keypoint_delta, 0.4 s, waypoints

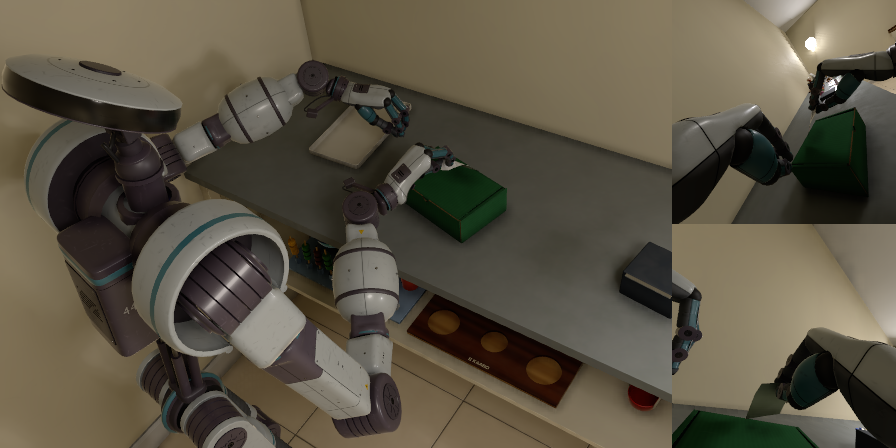R 75 1186 1349, 68 47 56, 51 -85 10, 0, tips 22 49 153, 30 62 155, 6 62 152. L -24 1201 1503, 49 86 -13, -83 50 24, 0, tips 21 -49 153, 30 -64 155, 6 -63 154. Base. Camera 2215, -11 71 70, 99 15 0

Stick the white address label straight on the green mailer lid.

R500506500499500502502502496t503507498i499494498m500500500 L500500500t500497499i500502499m500501499 B500500500
